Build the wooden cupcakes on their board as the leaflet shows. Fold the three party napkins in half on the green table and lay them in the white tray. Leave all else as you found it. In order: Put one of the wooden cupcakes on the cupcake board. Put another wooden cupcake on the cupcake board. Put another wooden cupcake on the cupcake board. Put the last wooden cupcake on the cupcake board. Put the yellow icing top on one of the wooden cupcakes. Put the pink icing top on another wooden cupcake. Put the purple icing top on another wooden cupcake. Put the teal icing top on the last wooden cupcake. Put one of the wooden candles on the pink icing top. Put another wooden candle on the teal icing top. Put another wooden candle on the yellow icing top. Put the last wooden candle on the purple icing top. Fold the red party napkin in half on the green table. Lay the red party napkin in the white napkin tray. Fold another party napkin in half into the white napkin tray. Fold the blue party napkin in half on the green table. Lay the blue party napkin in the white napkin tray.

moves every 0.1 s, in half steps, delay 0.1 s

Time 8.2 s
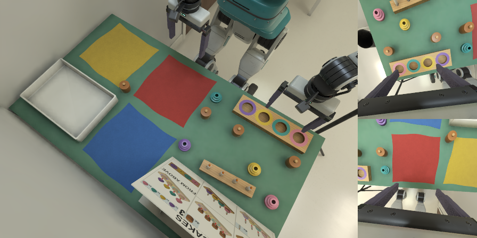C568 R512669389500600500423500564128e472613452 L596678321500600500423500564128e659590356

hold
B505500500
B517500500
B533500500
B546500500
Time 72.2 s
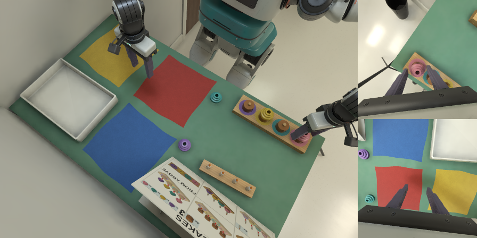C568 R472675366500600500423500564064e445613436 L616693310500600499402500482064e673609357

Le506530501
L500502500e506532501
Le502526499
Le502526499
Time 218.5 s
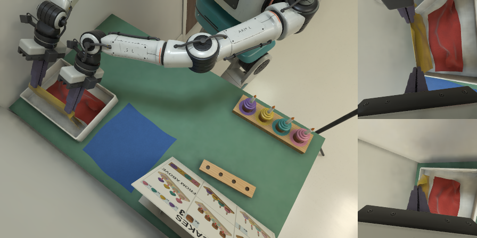C568 R376676351450573453543568560002e447626448 L411676326449572453542569559002e520626347

R516532523506500495500 L517530522506500495500
R517530525508500494500 L518530524506500495500
R518530526509500495500 L517532525508500494500
R518530526509500495500 L517530525508500494500
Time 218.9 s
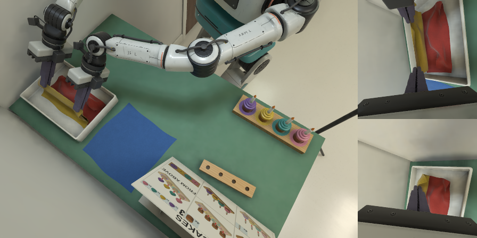C568 R379683355452576457545564562002e445628452 L414683331451575456544565562002e521629345

R518530526508500494500 L518530524508500494500
R518530524508500494500 L520530525508500494500
R517530525508500494500 L517530525508500494500
R517528525508500494500 L517528525509500493500e502504499
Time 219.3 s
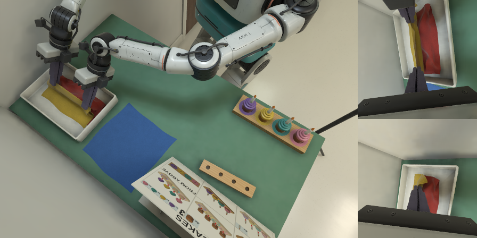C568 R384691362455581462548557567002e444629455 L419690337455581461547558566002e522632344

R517526525508500494500 L517528525509500493500
R516524520508500494500 L516524520508500494500
R514520517506500495500 L515520519506500495500
R512516516506500495500 L511516514505500496500
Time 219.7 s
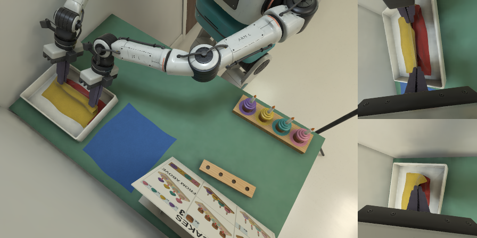C568 R387696366459585467550552570002e443630458 L422696342459585467550552570002e522633344

R508512514505500496500 L507512512503500498500
R505508506503500498500 L505508509503500498500
R502506503 L504506505
hold
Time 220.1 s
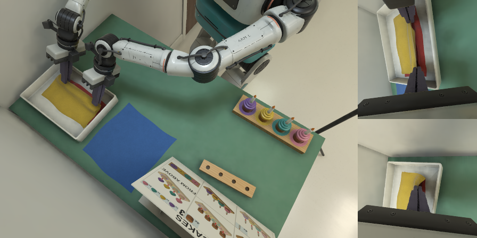C568 R389699369461587469551548571002e443631459 L423699344461586469551549571002e522635344

hold
R500500500
hold
R500500500500500500528 L500498500500500500528
R501496502 L501496502
R501494502 L502494503
hold
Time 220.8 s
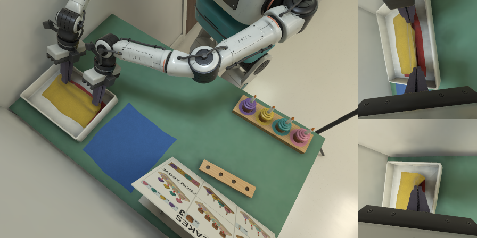C568 R389699369461587469551548571002e443631459 L424699344461587469551549571012e522635344

hold
R500500500
hold
R501496502 L501496502
R505490503 L504490502
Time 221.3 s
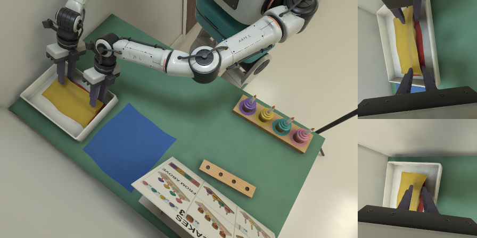C568 R389698369461587469551548571030e443630459 L424698344461586469551549571030e522634344

R509482505502500499500 L508480504502500499500
R512472506 L515472506503498498500
R519462505503500498500 L521464507505498496500
R528456506506500495500 L528458506506500495500
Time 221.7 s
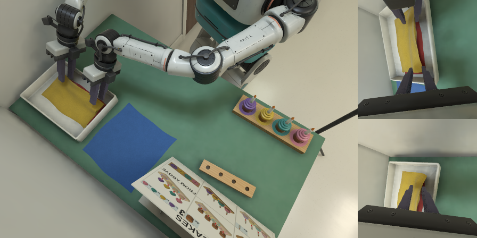C568 R391694370461587470551547572030e442628461 L426694345461587470551548572030e523633342

R538450500509500493500 L537450502509500493500
R546446494514500492500 L545446496514500492500e520468464
R554452488514502489500e511464459 L553452487514502489500
R560462483515504486532 L558460477515504486532
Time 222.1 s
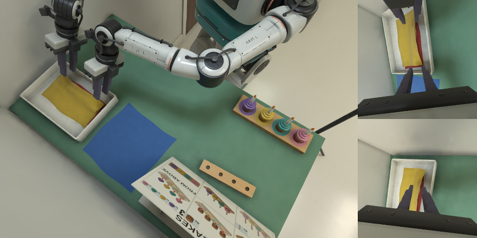C568 R399683370465591476553540575030e443623459 L434683346465591476553540575030e527627335

R565470482513506487500 L559472474515506486500
R569486484513508487500 L560486473512508486500
R568490483510510487500 L559492472509510485500
R569496484507510487500 L558496470507510487500
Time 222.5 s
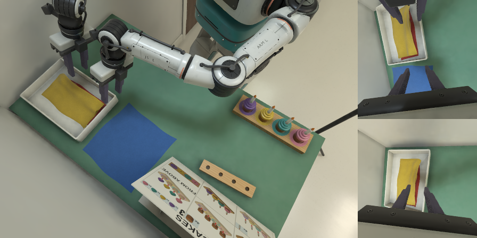C568 R411677367473595485559529576047e446617449 L445677341473595485558529576053e535624326

R569500484505510486500 L558500470506510488500
R570502486505512486500 L559502472505512486500
R570504486505512486500 L557504473503512485500
R569506487503510488500 L554504475503510488500
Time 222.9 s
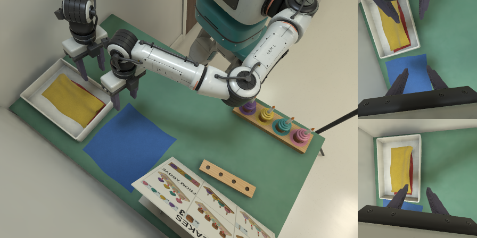C568 R428676363482598493568517571062e449616443 L459676334482598493568518571062e543624319

R558506490500508490500 L548506480501508489500
R551504491500508490500 L542506482500508490500
R541504494499506493500 L533504487498506491500
R532504495499504493500 L527504489498504494500
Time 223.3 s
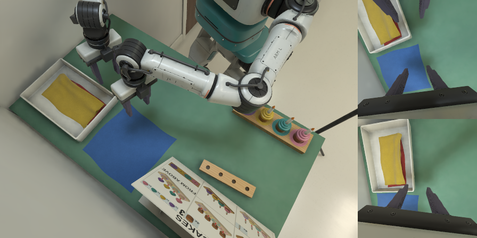C568 R442677361490599495574511566062e451617439 L470677329490599495574511567062e549625315

R523502497499504496500 L517502492499504496500
R513502497 L509502495
L504500499
L503500500
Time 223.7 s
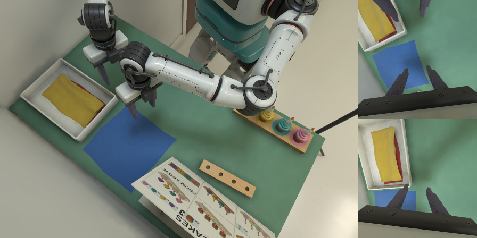C568 R447678360493600494576509564062e452617439 L474678328493600494576509564062e551625314

hold
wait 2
B501500501
B502500502
B503500503
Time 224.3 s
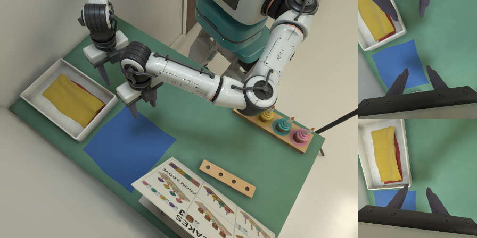C568 R447678360493600494576509564062e451617438 L475678328493600494576509564062e551625314

B504500504
B505500505
B506500506
B507500507
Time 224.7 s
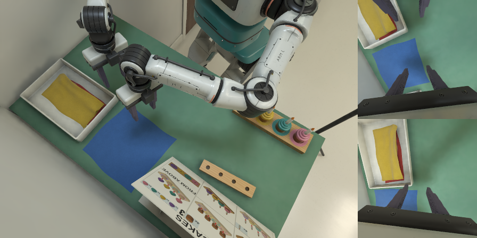C568 R447678357493600494575509565062e450617436 L475678326493600494575509565062e551625313

B507500508
B508500508
B509500509
B509500510
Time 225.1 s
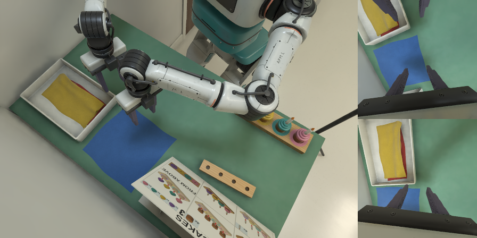C568 R446678353493600494574509566062e448617432 L475678322493600494574509567062e552625310

B509500510
B510500510
B511500511
R500500500 B511500511
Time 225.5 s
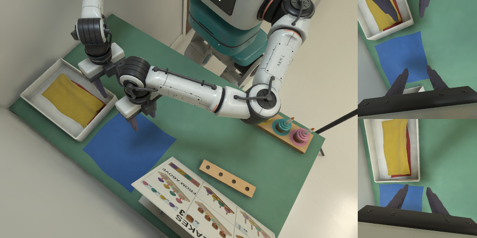C568 R445678347493600494572509569062e444617426 L475678316493600494572509569062e552625308

B510500511
L500500500 B510501511
B510501511
B511500510
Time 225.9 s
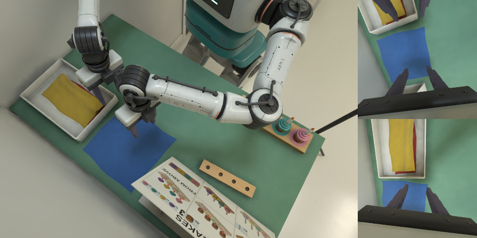C568 R445678340493600494569509571062e441617419 L475678311494600494569509572062e553625304

B510500510
B509500510
B509500509
B508500508
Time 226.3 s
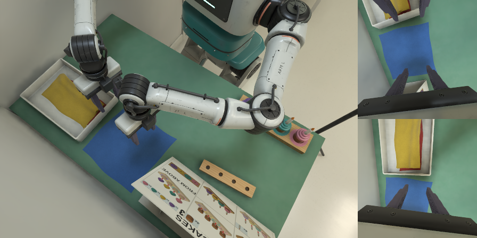C568 R444678334494600494567509574062e439617412 L476678305494600494567509574062e554625302

B508500508
B507500507
B506500506
B505500505
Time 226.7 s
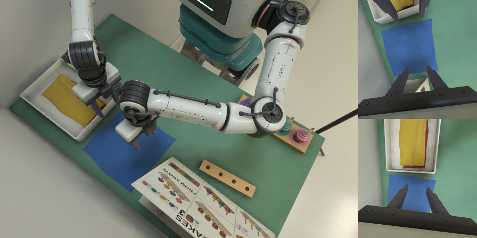C568 R444678329494600493565509575062e436617407 L476678301494600493565509575062e554625299

B504500505
B503500504
hold
B501500501
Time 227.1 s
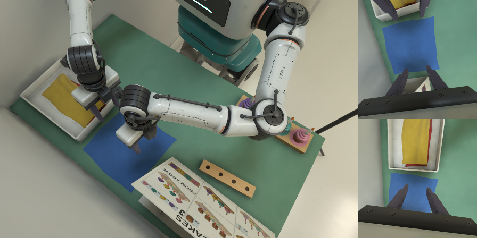C568 R444678326494600493564509576062e435617404 L477678299494600493564509576062e555625298

hold
hold
hold
hold
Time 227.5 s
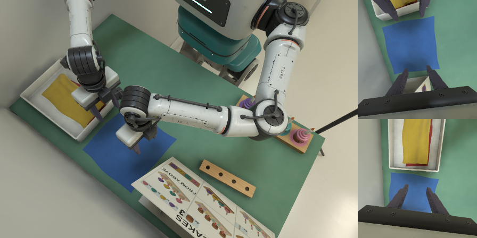C568 R444678325494600493564509576062e435617404 L477678298494600493564509576062e555625298

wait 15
R501508494502498499500 L501508494502500499500
R500518487503498498500 L500518487
R499534476505498496500 L501534479503498498500
R498548468505498496500 L502548470505498496500
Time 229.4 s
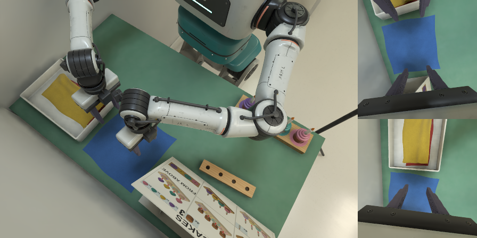C568 R444680324495600494564508577062e437618402 L477680297495600494564508577062e555626298

R499558470505498496500 L501558472506498495500
R499562473503498498500 L502562476505498496500
R498564478503498498500 L501564482503498498500
R500560484503500498500 L502560486502498496500
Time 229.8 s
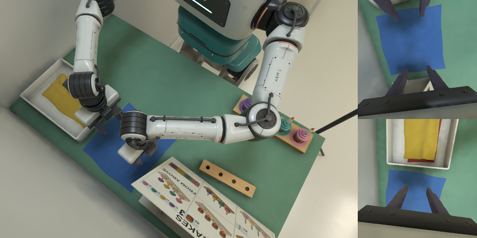C568 R444690318498600498563503578062e445624394 L477690292498600498563503578062e553631299

R500546490 L500546490502500496500
R499528496500500500500 L499528496
R499514498 L499512498
hold
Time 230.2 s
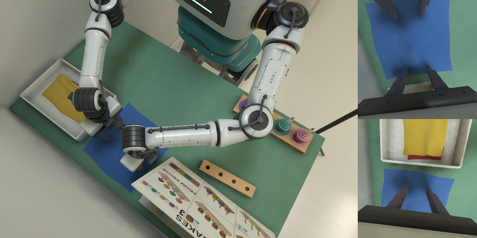C568 R444702316499600500562500578062e450630390 L477702289501600500562500578062e551636300

hold
hold
R500498500
R500500500 L500500500
R500506500500500497500 L501506502501500502500
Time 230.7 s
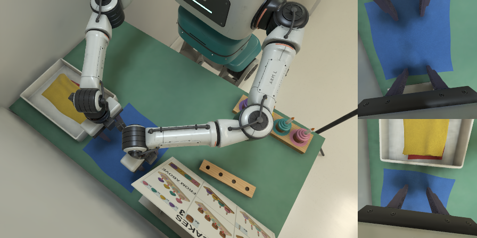C568 R444703315499600500562500578062e450630390 L477703289500600500562500578062e551636300

R500510500 L501514502
R502510499 L500516500
R500508500 L498514501
L498510501
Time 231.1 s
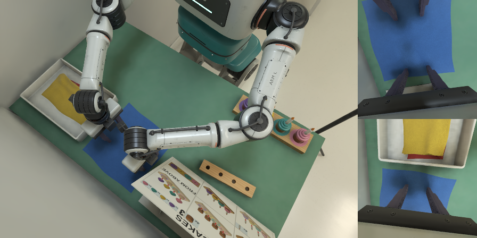C568 R444704315501600500562500578062e451631390 L477705289500600500562500578062e552637300

R500504500
R500506500 L500506500
R500508500
R499508498
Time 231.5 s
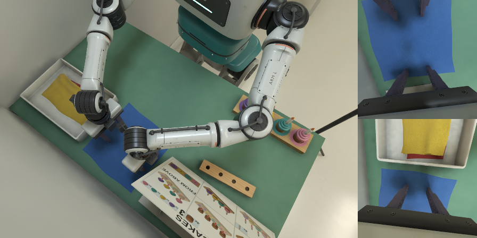C568 R444705316500600500562500578062e451631390 L477705289500600500562500578062e552637300

R499508498
hold
R500508500500500500495 L498506501500500500495
hold
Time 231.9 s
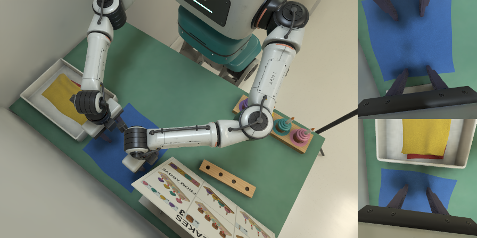C568 R444705316500600500562500578062e451631390 L477705289500600500562500578062e552637300

R499506498
hold
hold
L500506500501500502497
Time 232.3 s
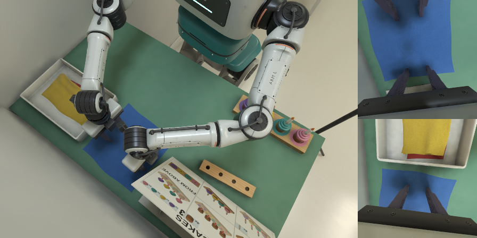C568 R444705316500600500562500578058e451631390 L477705289500600500562500578058e552637300

R500506500500500500495 L500506500501500502494
hold
R500508500500500500494 L499506498500500500495
hold
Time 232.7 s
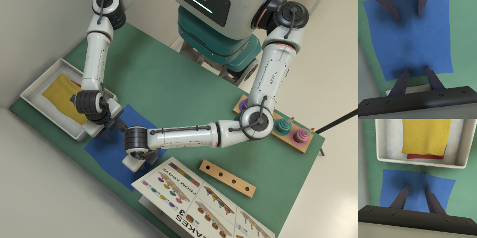C568 R444705316500600500562500578048e451631390 L477705289499600500562500578048e552638300

R499506498502500499494 L499506498500500500494
hold
R500508500500500500496 L500508500500500500495
hold
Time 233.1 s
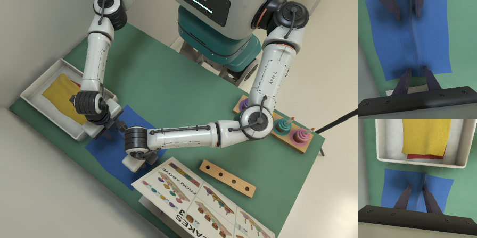C568 R444705315500600500562500578038e452631389 L477705289499600500562500578038e552637300

R501508502500500500497 L500508500500500500497
hold
R500506500502500499497 L499508498500500500496
hold
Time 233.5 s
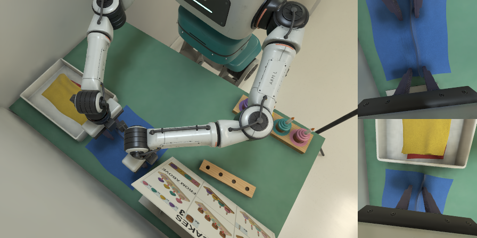C568 R444705316500600500562500578035e451631390 L477705289500600500562500578036e552638300

R500508500500500500497
L499506498
R500508500500500500497 L499506498500500500495
hold
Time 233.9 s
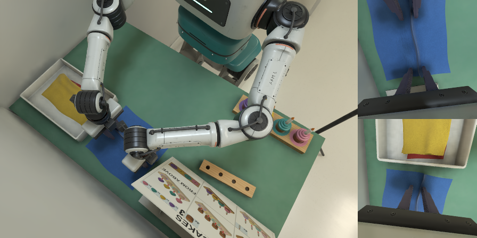C568 R444705315500600500562500578030e451631390 L477705289500600500562500578032e552637300

R500508500502500499494 L500508500500500500494
hold
R500508500500500500494 L502508499500500500495
hold
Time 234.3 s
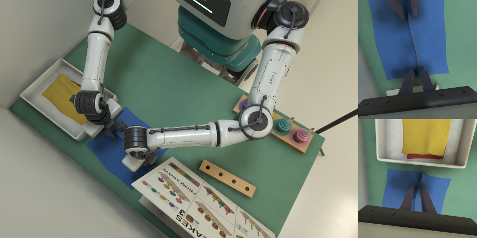C568 R444705316500600500562500578018e452631390 L477705289500600500562500578018e552637300

R499508498500500500491 L500508497500500500491
hold
R496508498500500500497 L498508497500500500497
hold
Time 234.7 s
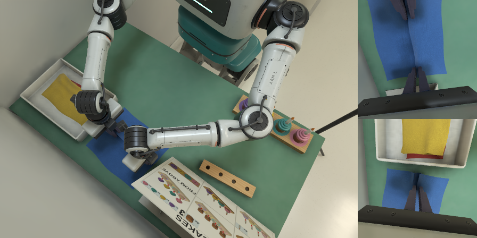C568 R445705316500600500562500578005e451631390 L478705290500600500562500578003e552638300

R496508498 L499508496
hold
hold
hold
hold
hold
hold
hold
hold
hold
hold
hold
hold
hold
hold
R496506498
hold
R496508498
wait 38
R496504498498500501500 L499506496
R496498498 L499500496498500501500
